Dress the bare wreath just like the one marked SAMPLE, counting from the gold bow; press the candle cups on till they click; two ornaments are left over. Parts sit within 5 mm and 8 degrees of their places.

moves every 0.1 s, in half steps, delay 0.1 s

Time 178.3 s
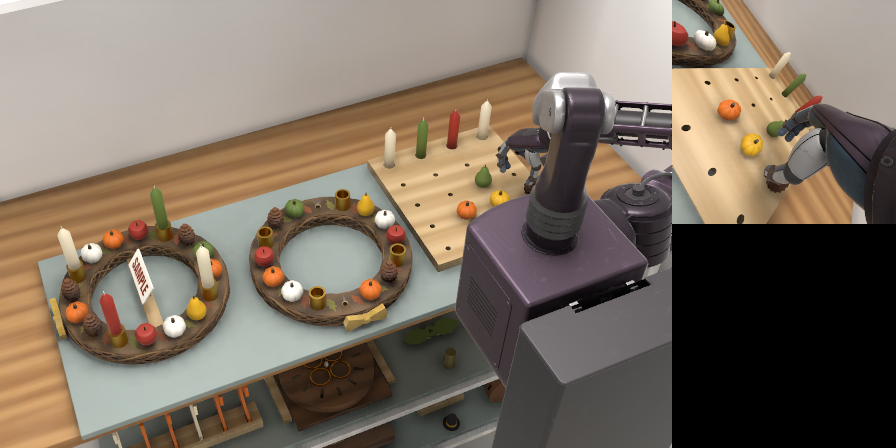C546 R581776553499600500432499573043t513511604i520567605m506567605r492534556l482533550e654716504

R527552516500510500500
R506544504
R498532498
R498518498
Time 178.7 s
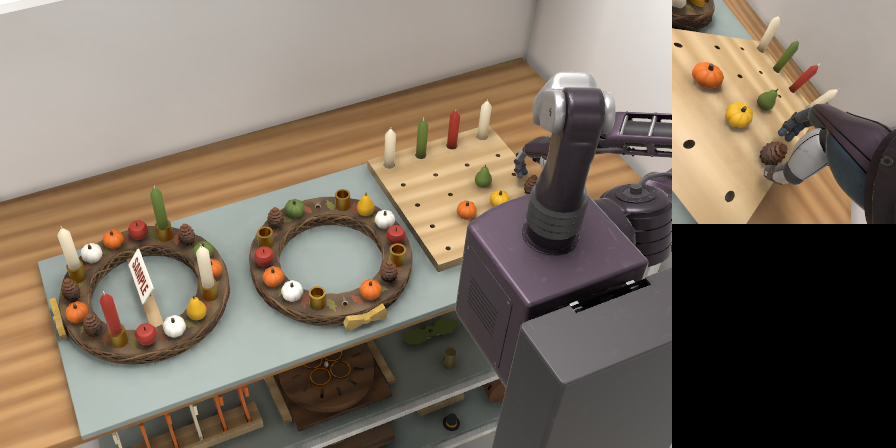C546 R588785557499600500438500578043t513511604i520567605m506567605r492534556l482533550e655718503

hold
hold
hold
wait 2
R500500498t500512500i500488500m500489500
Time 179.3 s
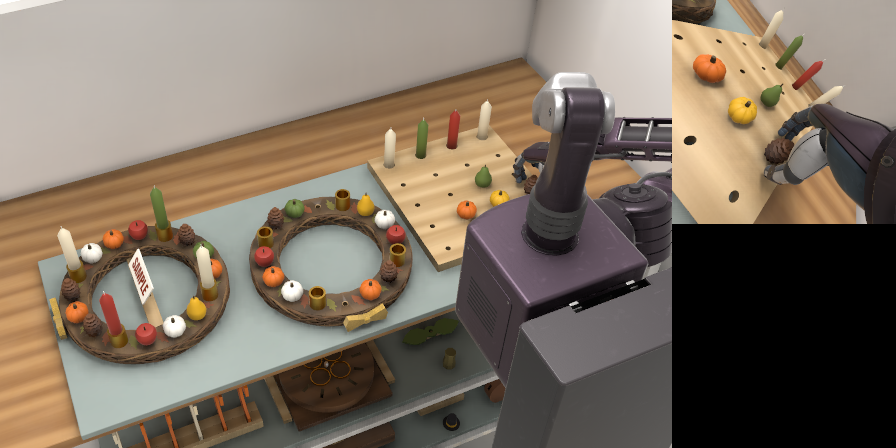C546 R588788557499600500438499578043t513511604i520567605m506567605r492534556l482533550e654719503

R500500496
R500500496t500502500i500498500m500497500
Rt500508498i500497499m500497499r500500499l500500499
Rt501517496i499493498m499494498r500500498l500500498
